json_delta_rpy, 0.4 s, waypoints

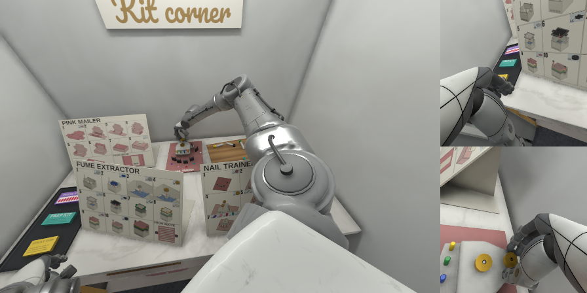R 749 -514 67, 0 0 -100, 98 17 0, 31, tips 15 27 134, 26 74 135, 6 75 135, -11 43 71. L 469 135 132, 0 0 -100, -100 0 0, 104, tips 9 10 133, 25 -112 135, 6 -113 135, -11 -113 131. Base. Head -53 41. Camera 107 -68 659, 45 -60 -66, -79 -61 0

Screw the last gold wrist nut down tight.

{"right": {"position": {"x": -1.0, "y": -0.2, "z": -0.4}, "rotation": {"roll": -0.1, "pitch": 0.2, "yaw": 14.6}, "thumb": {"thumb_x": -0.5, "thumb_y": -0.5, "thumb_z": 0.2}, "index": {"index_x": 0.0, "index_y": -0.9, "index_z": 0.0}, "middle": {"middle_x": 0.0, "middle_y": -0.3, "middle_z": 0.0}, "ring": {"ring_x": 0.0, "ring_y": 0.0, "ring_z": -0.7}}, "left": {"position": {"x": -0.4, "y": -1.0, "z": 0.8}, "rotation": {"roll": 0.0, "pitch": -0.1, "yaw": 0.0}}, "base": {"forward": -0.3, "left": 0.3, "turn_left": 0.0}, "head": {"pan": 0.1, "tilt": 0.0}}
